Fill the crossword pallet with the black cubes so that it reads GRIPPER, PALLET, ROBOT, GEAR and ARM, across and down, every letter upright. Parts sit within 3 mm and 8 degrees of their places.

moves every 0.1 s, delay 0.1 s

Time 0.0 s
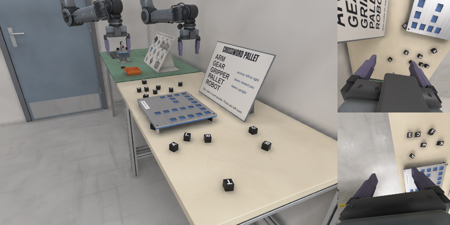C526 R435554531500600500593500538094e363512586 L527562562500600500407500462094e468514631

hold
R501500499499499500500
R506499496497496499500
R515497490492492498500
R525494485487486497500
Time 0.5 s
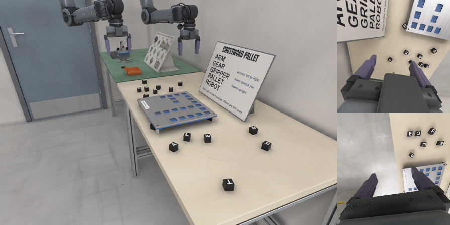C526 R440553528502600491589502546094e363511583 L527563562500600500407500462094e468514631

R533493484484480496500
R539493486483475495500
R543495491482470495500e502488471
R543499498484466496500e501484465
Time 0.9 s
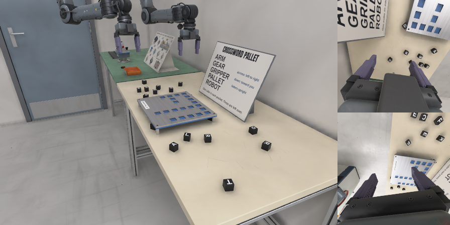C526 R455551523514595471568512572094e364507573 L527563563500600500407500462094e468514631

R535506505488463497500e500482466
R523514512492462500500e498481467
R505523516497463505500e498479467
R486528515502466509500e498477468
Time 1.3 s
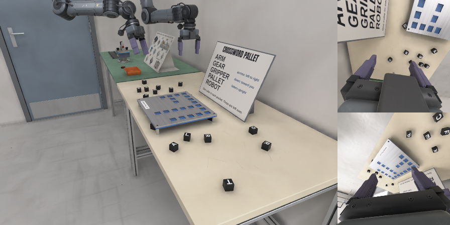C526 R465557527530591471519524595094e364498557 L527563562500600500407500462094e468514631

R468530511506471513500e497476470
R455528505508477515500e497476473
R448522500509483517500e497478477
R447515496509488517500e498480481
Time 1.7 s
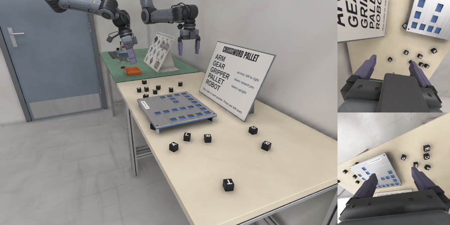C526 R444569530514599492477511597094e362488546 L527563562500600500407500462094e468514631

R453509495508492514500e498483485
R463504495506496511500e499488490
R478501497503498507500e501493495
R491501499e502497498
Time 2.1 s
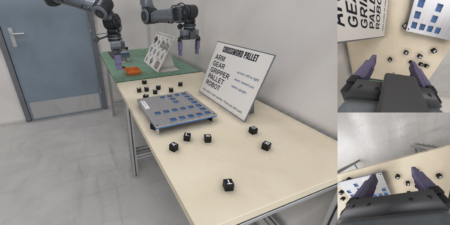C526 R431571528501600499470501595094e361483541 L527562562500600500407500462094e468514631

R498500500501500501500
hold
hold
R500486500e500490492 L500506511499494499500
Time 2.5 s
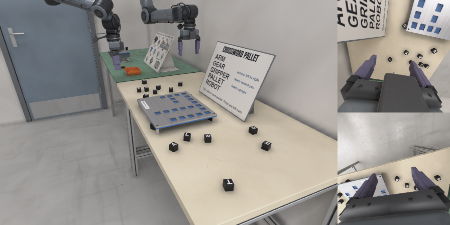C526 R431571528501600500470500595094e361483541 L527563562500600500407500462094e468514631

R498471500e497479484 L500514524497487498500
R487463499e486473478 L500519536496482496500
R473459499e473467473 L502520546496478494500
R457458498e460457470 L504517555496475493500
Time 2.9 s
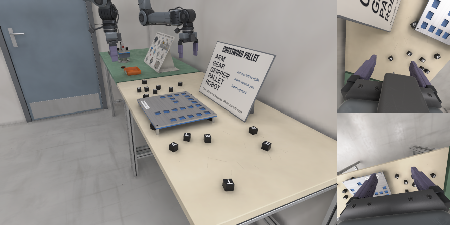C526 R425555528501600499470501595094e354471531 L528570578507600495421502439094e460518644

R446461497e452449472 L505513559496475492500
R439477496501500501500e448452480 L506508561497476491500
R437493497e446464490 L507503562498477491500
R437500498e443479499 L508498562498478490500
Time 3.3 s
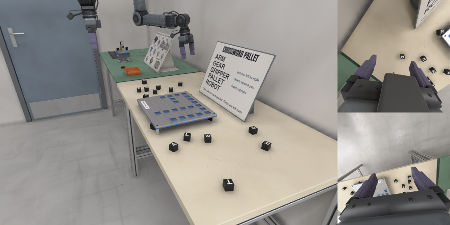C526 R396545526500600499470501595094e331452523 L531573608523597496453507412094e448518662

R436500497 L508494562498479489500
R437500497 L508489562499481488500
R437500497 L508484561500482488500
R437500496 L508480561500483488500
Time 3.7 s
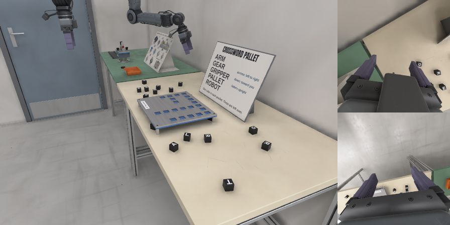C526 R368545525500600500470500595094e303448528 L535567636541591503483511402094e436514676

R438500496 L507477559500484487500
R437500496 L506472557500484486500
R437501496e452487535 L506468557500485486500e480483525
R438501496 L505464554501487486500e486477537
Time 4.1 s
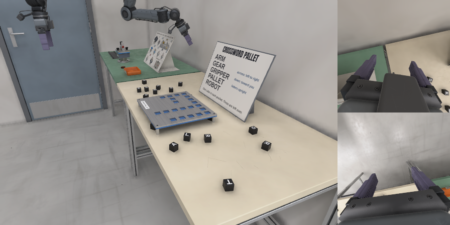C526 R343545524500600500470500595094e280443543 L537556658555583513506511401094e424508684

R438500497 L506460552501488485500e490473543
R437500497 L505457548501489485500e488473537
R438500496 L503455546501491485500e487472532
R438500495 L502451542501492484500e486470529
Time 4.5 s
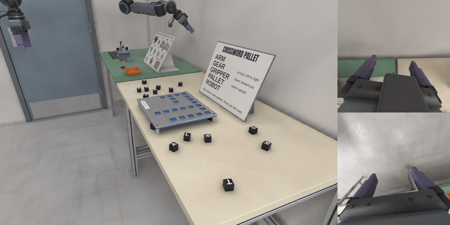C526 R315545522500600500470500595094e264439561 L539537680569568524525509404094e419496701

R437500497 L501448539501492484500e484474519
R437500496 L501447534501493484500e485475516
R437500496 L500450528502495485500e487475515
R438500497 L499458521502497488500e491477514
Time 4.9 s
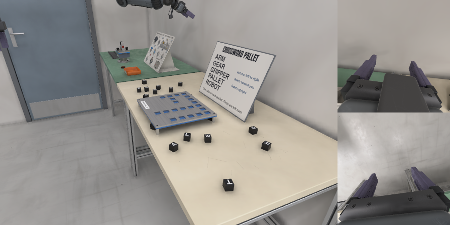C526 R287545521500600500470500595094e257436576 L540514695581550532536502407094e413484710

R437500496 L499469514501498491500e493484509
R438500495 L500483507501499495500e496493503
R438499496
R437500496
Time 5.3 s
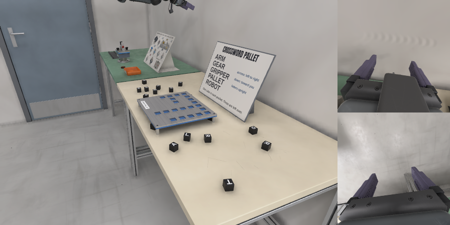C526 R259545520501600500470500595094e255434581 L540505699584542534538500407094e411479712

R437500496
R441500496
R445502496
R455511497
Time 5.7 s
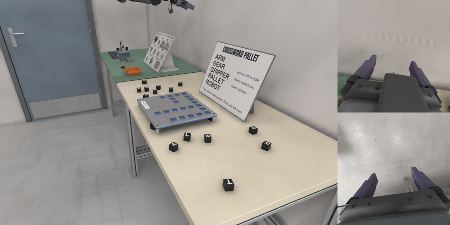C526 R232545518501600500470500595094e257435576 L540505699584542534538501407094e411479712

R468518498
R484514499
R495505500
hold
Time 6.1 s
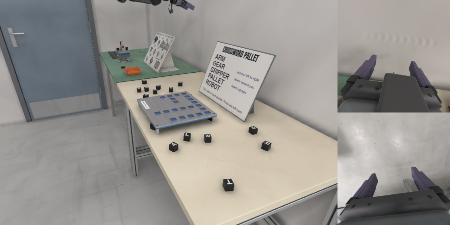C526 R223550518500600500470500595094e260439569 L540505699584542534538501407094e411479712

hold
hold
hold
Le502496505
Le507489513
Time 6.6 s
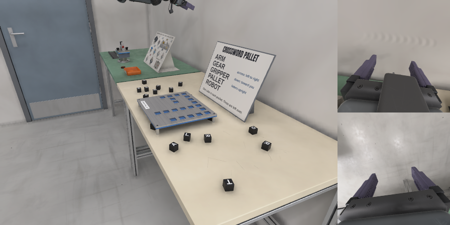C526 R223550518500600500470500595094e260439570 L540505699584542534538500407094e411479713

Le512484518
Le510487514
hold
hold
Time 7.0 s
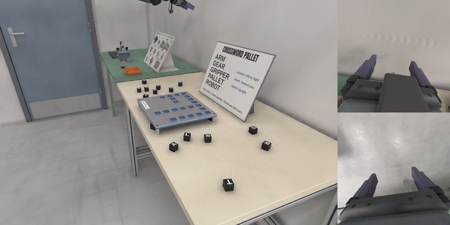C526 R223550518500600500470500595094e260439570 L540505699584542534538501407094e415474718

B500500501
B502500504
B504500511
B507501518
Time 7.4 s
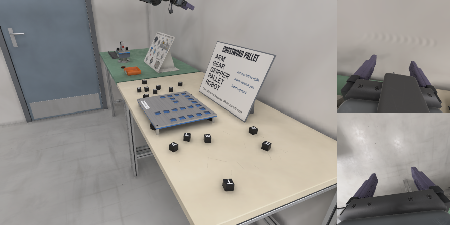C526 R224550516500600500469500595094e261439567 L539505700584542535539501408094e414474718

B510501525
B513501531
L500500500 B515501537
B517501543
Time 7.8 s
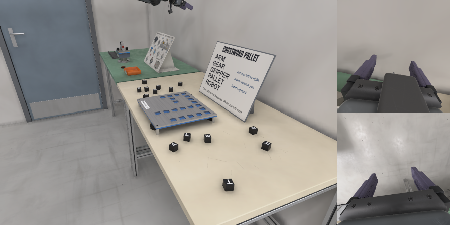C526 R237550498500600500461500592094e271439550 L536505708580542542546501411094e409473715

B519502548
B522502554
B524503559
B525503563
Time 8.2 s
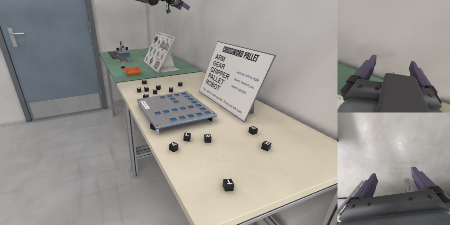C526 R266550468500600500447500585094e292439523 L527505722573542554559501420094e401473709

B527503567
B529503571
B530504574
B530504577
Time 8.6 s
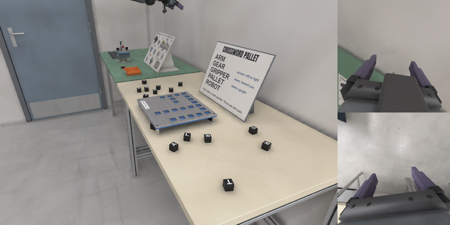C526 R311550435500600500430500572094e326439494 L513505739560542568575500434094e392473699

B531504579
B532504581
B533504582
B533504582
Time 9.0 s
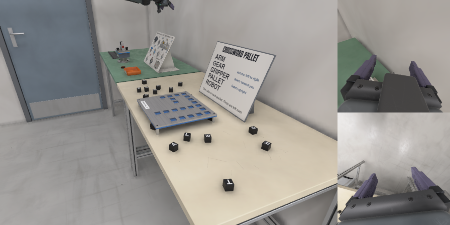C526 R380550407500600500413500550094e372439470 L488505756538542582591500458094e384473685

B532504581
B532504581
B532504580
B531504578
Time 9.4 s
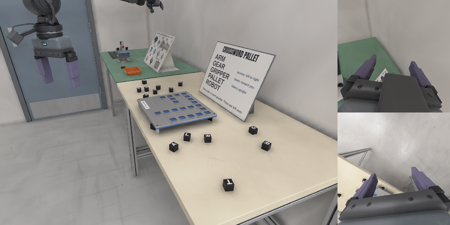C526 R438550400500600500404500529094e422439459 L467505764519542589598501479094e380473670

B530504576
B529504573
B528503570
B526503566
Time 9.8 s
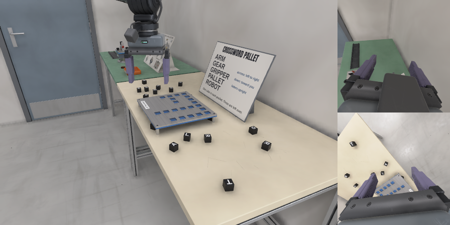C526 R499550406500600500400500506094e469439460 L443505767498542591600500502094e380473656

B525503561
B523502556
B520502552
B518502546
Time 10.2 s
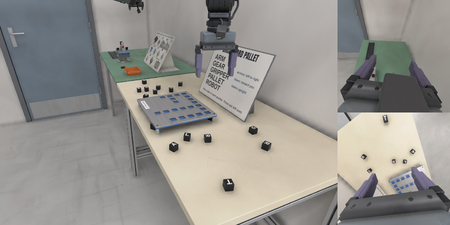C526 R546550422500600500401500487094e505439468 L423505765481542589598500521094e383473645

B516501540
B514501534
B511501528
B508501521
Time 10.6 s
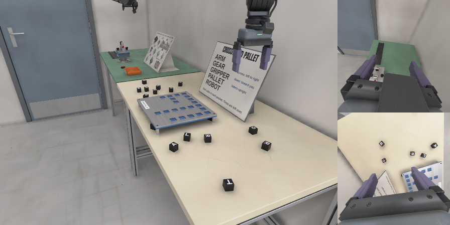C526 R576550437500600500403500475094e526439476 L410505762470542585594500533094e385473638

B506500515
B503500508
hold
hold
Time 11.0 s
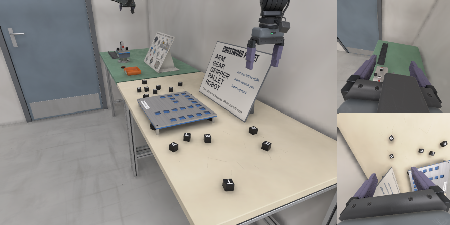C526 R583550441500600500404500472094e531439479 L407505761467542584593500536094e386473637

hold
hold
hold
hold
R500502500 L500503500
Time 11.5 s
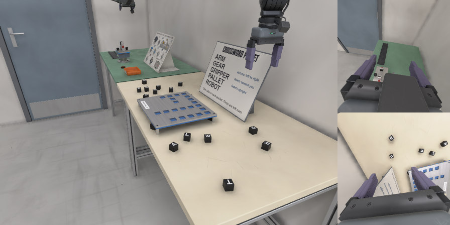C526 R582550441500600500404500472094e531439478 L407505761467542585593501536094e386474637

R500507500e500507500 L500507500e500507500
R500513500e499514500 L500513500e499513500
R499518500e499519500 L500517500e499518500
R500522500e501521500 L500521500e501521500
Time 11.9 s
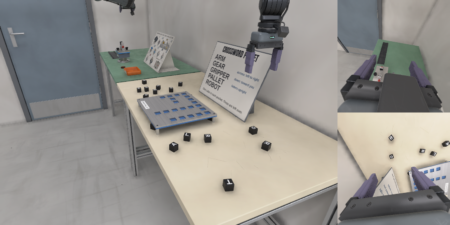C526 R582556441500600500404500472094e531444478 L407511761467542585593501536094e386479637

R500526500e503522502 L500526500e503524499
R500524500e502521501 L500524500e502522499
R500520500e500520500 L500520500e500520500
R500519500e500520500 L500519500e499520500
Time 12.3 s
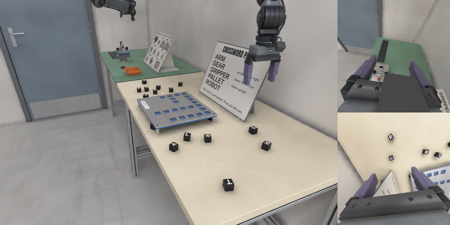C526 R582566441500600500404500472094e532454479 L407521761467542584593501536094e386489637

R500520500e500520500 L500520500e500520500
R501519500e500520500 L500519500e500519500
R500519500e500520500 L500520500e500519500
R500520500e500520500 L500520500e500520500
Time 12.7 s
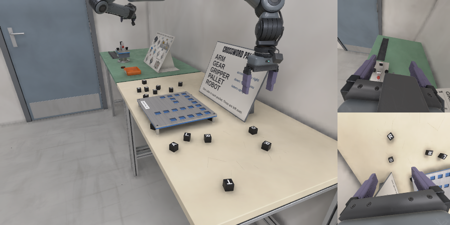C526 R582575441500600500404500472094e532462479 L407530761467542585593501536094e386498637

R500519500e499520500 L500519500e500520500
R500519500e499520500 L500519500e499520500
R500521500e500520500 L500521500e500520500
R500521500e500520500 L500520500e500520500
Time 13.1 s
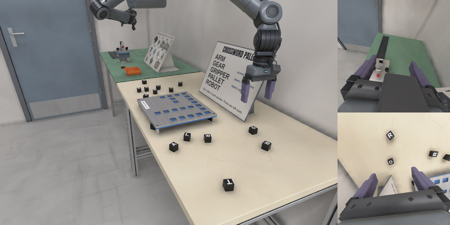C526 R582584441500600500404500472094e532472479 L407539761467542585593501536094e386507637

R500520500e500520500 L500520500e500520500
R500519500e499520500 L500519500e500520500
R500519500e499520500 L500520500e500520500
R500520500e499520500 L500520500e500520500
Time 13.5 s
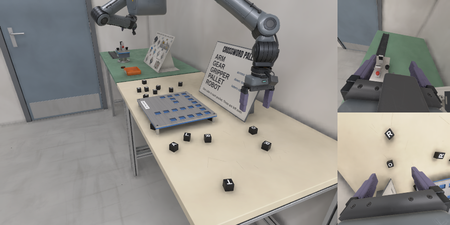C526 R582593441500600500404500472094e532481479 L407548761467542585593501536094e386516637

R500517500e498519499 L500517500e498518500
R500512500e497515498 L500512500e497514501
R500506500e498508499 L500506500e498508501
hold
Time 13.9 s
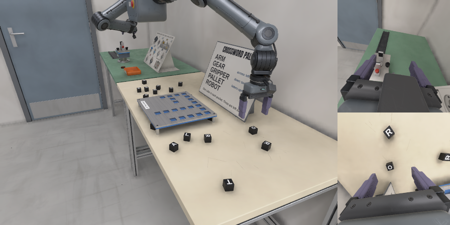C526 R582598441500600500404500472094e531487478 L407554761467542584593501536094e385522637

hold
hold
R500501500
hold
R504513502500497500460
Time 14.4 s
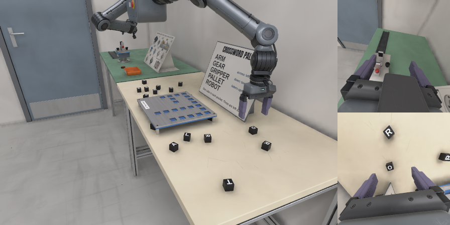C526 R582599441500600500404500472094e531487478 L407554761467542584593501536094e385522637

R511536505500493500460
R511539507500492500460
R505521505
hold
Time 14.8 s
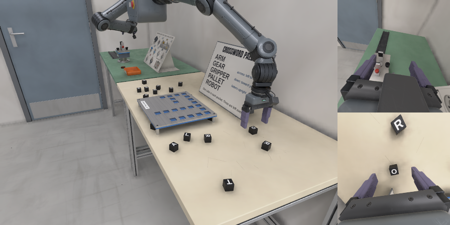C526 R586611443500600500407500464080e539495484 L407553761467542585593500536094e385522637

R500499498500500500460
R501500500500500500472
hold
hold
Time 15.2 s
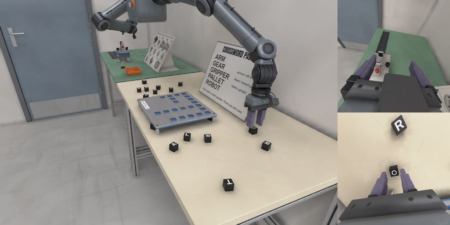C526 R586611443500600500407500464038e539495484 L407554761467542585593501536094e385522637

hold
hold
R499508500500499500500
R498515499500498500500
R499515500
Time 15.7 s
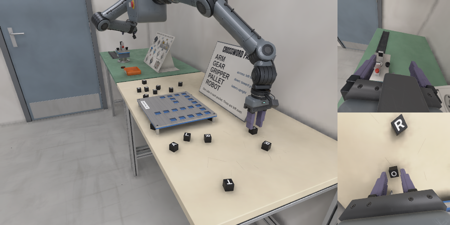C526 R586614442500600500407500462038e541497485 L407554761467542584593501536094e385522637

R500511500500499500478
hold
R500502500
hold
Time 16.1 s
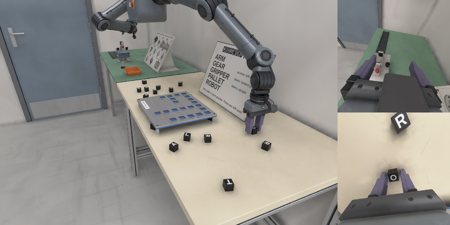C526 R585617442500600500408500461026e542499486 L407554761467542584593501536094e385522637

R500500500
hold
R499497500500502500500
R490486503500509500500
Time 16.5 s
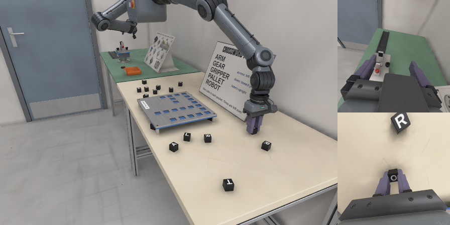C526 R585617443500600500407500463024e541499486 L407554761467542585593501536094e385522637

R479473508500518500500
R467463513500528500500
R457462519501535500500e441462473
R452476522501540500500
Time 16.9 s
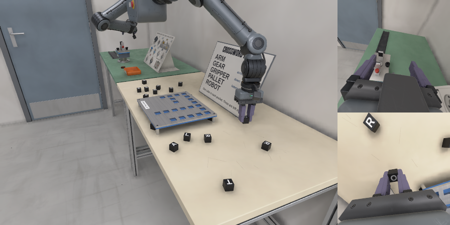C526 R572602448501600499400501502024e521482475 L407554761467542585593501536094e385522637

R449493523501542500500
R449500523501543501500
R450501523501543500500e455493496
R452505521500541500500e456497498
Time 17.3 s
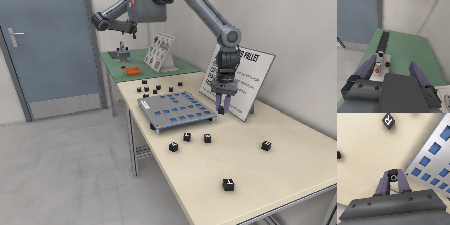C526 R550600458500600499422501563024e500476471 L407554761467542585593500536094e385522637

R455509520501538500500e462499500
R464511516501531500500e473502501
R474512511500522500500e482505502
R487507506500512500500
